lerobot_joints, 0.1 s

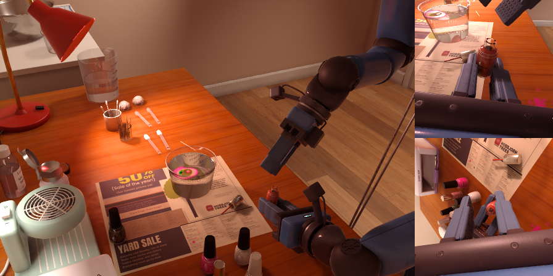R joints -23 -21 125 -12 -61 -96, 437 -106 873, 69 10 -72, -60 -48 -64, 33. L joints -12 6 65 81 -72 64, 451 -74 801, 6 -97 -24, -98 -1 -19, 22. Torso joints 682. Camera 827 424 1362, -36 -76 -55, -91 42 0
{"right_j1.pos": -23.4, "right_j2.pos": -21.2, "right_j3.pos": 124.8, "right_j4.pos": -12.0, "right_j5.pos": -61.0, "right_j6.pos": -95.9, "right_grip.pos": 35, "left_j1.pos": -11.7, "left_j2.pos": 6.2, "left_j3.pos": 65.4, "left_j4.pos": 81.0, "left_j5.pos": -71.8, "left_j6.pos": 63.8, "left_grip.pos": 23, "t1.pos": 681.8}

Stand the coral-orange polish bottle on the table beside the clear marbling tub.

{"right_j1.pos": -29.3, "right_j2.pos": -22.4, "right_j3.pos": 124.5, "right_j4.pos": -20.0, "right_j5.pos": -59.5, "right_j6.pos": -110.1, "right_grip.pos": 38, "left_j1.pos": -11.7, "left_j2.pos": 6.2, "left_j3.pos": 65.5, "left_j4.pos": 81.0, "left_j5.pos": -71.8, "left_j6.pos": 63.9, "left_grip.pos": 11, "t1.pos": 681.8}
